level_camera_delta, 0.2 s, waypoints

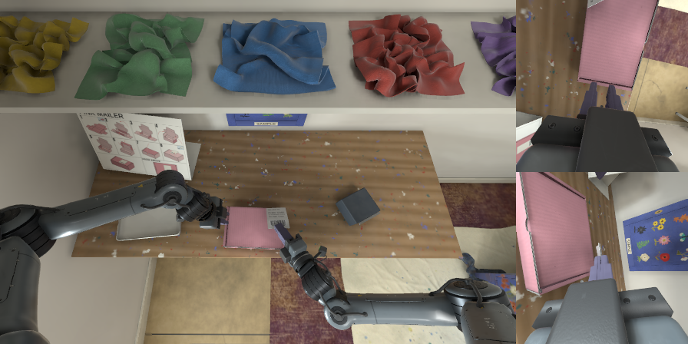R 74 769 90, -44 45 77, -1 -87 50, 0. L -120 772 125, 27 96 -1, -3 0 -100, 20. Base. Camera 937, 0 93 36, 100 0 0

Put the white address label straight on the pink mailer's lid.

R460500495500505500499 L500500500 B500500500
